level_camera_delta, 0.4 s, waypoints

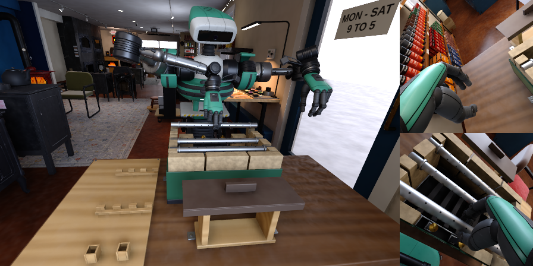R 75 263 735, -2 97 25, 11 25 -96, 16, tips 15 32 124, 24 63 125, 7 63 125, -10 43 56, -22 42 51. L 412 169 665, -1 100 0, -15 0 99, 38, tips 15 -20 124, 24 -73 125, 7 -73 125, -10 -40 66, -22 -39 60. Base. Camera 455, 2 38 92, 100 -4 0

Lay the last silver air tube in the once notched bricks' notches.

R500526500499501500485t502518494i498491497m499491496r500500500l500500500 L501500500500501499501t500500500i500500500m500500500r500500500l500500500 B500500500
